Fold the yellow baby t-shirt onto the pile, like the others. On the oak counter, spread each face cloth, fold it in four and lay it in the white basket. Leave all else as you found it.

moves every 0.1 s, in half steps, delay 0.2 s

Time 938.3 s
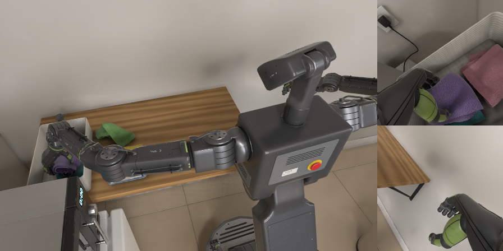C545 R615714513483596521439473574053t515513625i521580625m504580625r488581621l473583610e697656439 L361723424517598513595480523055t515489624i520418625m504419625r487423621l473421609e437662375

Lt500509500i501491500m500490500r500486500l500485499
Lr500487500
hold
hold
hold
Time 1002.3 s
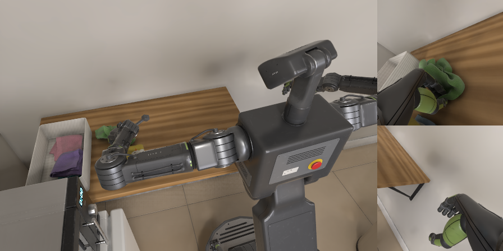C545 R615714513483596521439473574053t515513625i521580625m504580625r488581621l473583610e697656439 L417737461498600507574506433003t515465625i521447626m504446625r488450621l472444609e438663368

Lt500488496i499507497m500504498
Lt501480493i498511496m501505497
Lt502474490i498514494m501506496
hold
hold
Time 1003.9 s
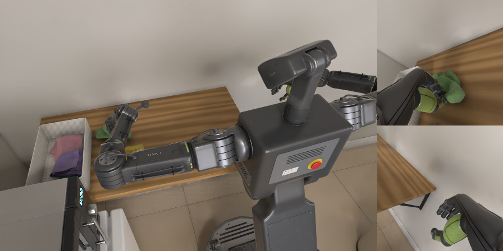C545 R599713514470595506441477577030t515525624i521570625m504571625r488572621l472574610e692663450 L416717465492599506570510429001t515463625i521447626m504447626r488453622l472451609e439660368

R463494503489498510500 L506448513498508508500
R462494505489498510500 L508448514499508506500
R462494505489500510500 L508448514500508507500
R463494503490500508500 L508450514499508509500t502476491
R463494503490498508500 L510450513498508508500
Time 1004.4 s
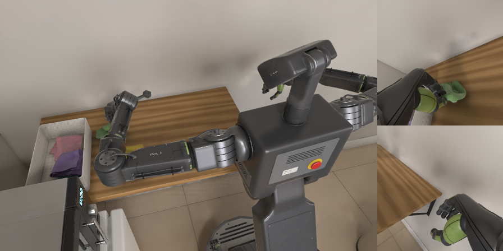C545 R588711515462592495442480579033t515523625i521571625m504571625r488572621l472574610e687668458 L417703469486599505563513424001t515463625i521447626m504447626r488453622l472451609e438660370

R463494503489498510500 L512452515499506506500
R463494503489500510500 L512454515498508508500
R463494503489500510500 L515456514498508508500
R463494503489500510500 L519456514498508508500e497496524
R463494503489500510500e476508523 L523456516499510509500
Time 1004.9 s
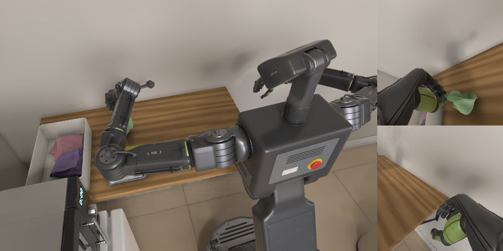C545 R576710516454588486443483580033t515523625i521571625m504571625r488572621l472574610e681672466 L419691473478598504556516419001t515463625i521447626m504447626r488453622l472451609e438661375

R463494503492498509500 L526454518499510509500
R463494503492498509500 L530458521496508510500
R463496503489500510500 L531458522496508510500
R463496503489500510500 L534460521499508509500
R463496503489498510500 L535462519499508509500
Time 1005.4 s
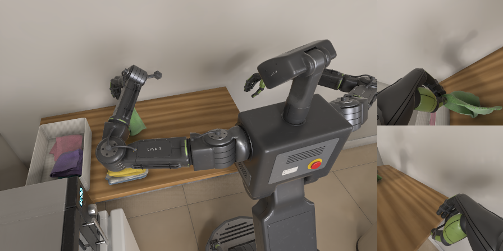C545 R565708517447581477443486581033t515523625i521571625m504571625r488572621l472574610e673675472 L425679479471595504548519414001t516462625i521447626m504447626r488453622l472451609e437660382

R463494503489498510500 L538462519498508508500
R463494503489500510500 L538466519498510508500
R463494503490500508500 L538468519498510511500
R463496503490500508500 L539470517499508509500
R461494502489500510500 L539472517499508506500
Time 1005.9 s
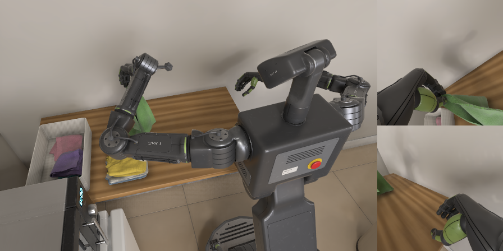C545 R554707518440573467443490582033t515523625i521571625m504571625r488572621l472574610e665680477 L435670485463593505538521410001t516462625i521447626m504447626r488453622l472451609e438659392

R463494503489498510500 L539474517499508506500
R463494503489498510500 L542474516500506504500
R463496503489500510500 L542476516501506506500
R463496503489500510500 L542476516501508506500
R461494502490500508500e464508513 L544478516499508506500e511486535
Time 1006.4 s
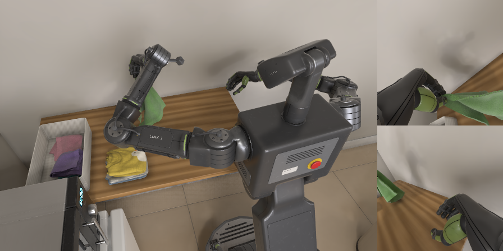C545 R544706519435565460443493582033t515523625i521571625m504571625r488572621l472574610e656684481 L444663490458591507531522408000t516462625i521447626m504447626r488453622l472451609e440658402

R461494502490500508500e464506513 L546478517499506506500e514484539
R463494503489500510500 L548480518500506504500e515486540
R463496503489498510500 L548480518501508506500
R461494502489498510500 L549482516501508506500
R461494502489500510500 L551484517500506504500
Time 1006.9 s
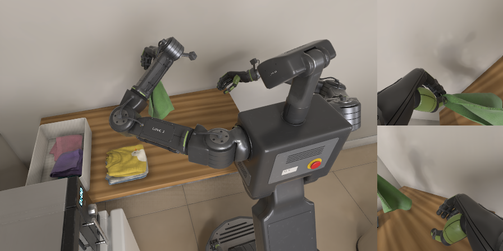C545 R532705521430553453443497582033t515523625i521571625m504571625r488572621l472574610e647687484 L457657496454588510523523406000t516462625i521447626m504447626r488453622l472451609e443654412

R463494503490500508500 L552484515500506504500
R466496502490500508500 L550486514501506506500
R479496499494500506500 L531492507500504504500
L511496502
hold
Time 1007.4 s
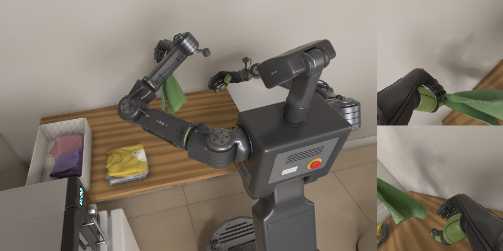C545 R521704521427542447442501581033t515523625i521571625m504571625r488572621l472574610e636691485 L470654500450586513516524404000t516462625i521447626m504447626r488453622l472451609e448652422

L502498497
hold
hold
hold
hold
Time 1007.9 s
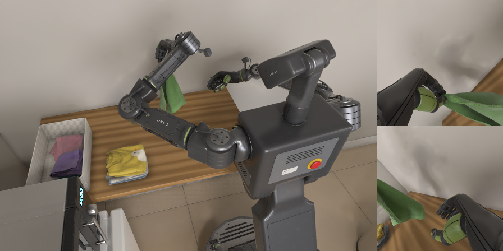C545 R521703521426542447442500581033t515523625i521571625m504571625r488572621l472574610e635691485 L470654501450586513516524404000t516462625i521447626m504447626r488453622l472451609e448651423

L504500498
hold
hold
hold
L501496498
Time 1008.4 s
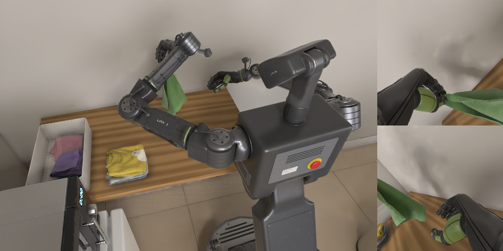C545 R521703521426542447442500581033t515523625i521571625m504571625r488572621l472574610e635691485 L470654501450586513516524404000t516462625i521447626m504447626r488453622l472451609e448652423

hold
hold
hold
hold
hold
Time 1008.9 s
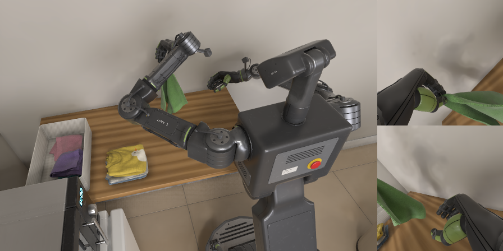C545 R521703521426542447442500581033t515523625i521571625m504571625r488572621l472574610e635691485 L470654501450586513516524404000t516462625i521447626m504447626r488453622l472451609e448652423

hold
hold
hold
hold
hold
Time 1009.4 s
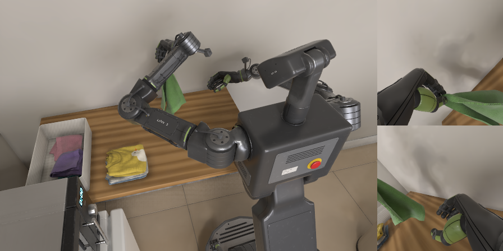C545 R521703521426542447442500581033t515523625i521571625m504571625r488572621l472574610e635691485 L470654501450586513516524404000t516462625i521447626m504447626r488453622l472451609e448652423

hold
hold
hold
hold
hold
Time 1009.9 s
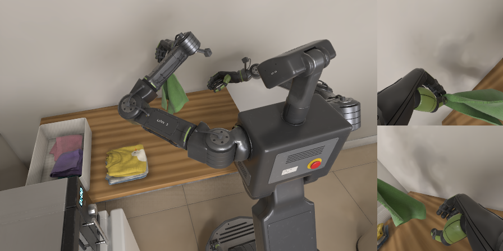C545 R521703521426542447442500581033t515523625i521571625m504571625r488572621l472574610e635691485 L470654501450586513516524404000t516462625i521447626m504447626r488453622l472451609e448652423

hold
hold
hold
hold
hold
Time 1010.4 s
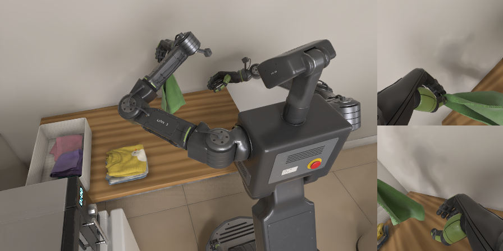C545 R521703521426542447442500581033t515523625i521571625m504571625r488572621l472574610e635691485 L470654501450586513516524404000t516462625i521447626m504447626r488453622l472451609e448652423

hold
hold
hold
hold
hold
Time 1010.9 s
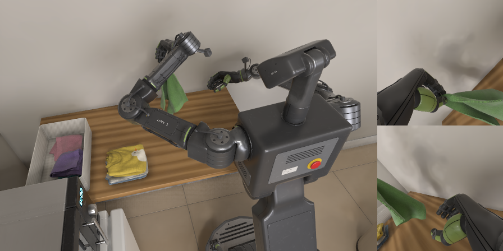C545 R521703521426542447442500581033t515523625i521571625m504571625r488572621l472574610e635691485 L470654501450586513516524404000t516462625i521447626m504447626r488453622l472451609e448652423

hold
hold
hold
hold
hold
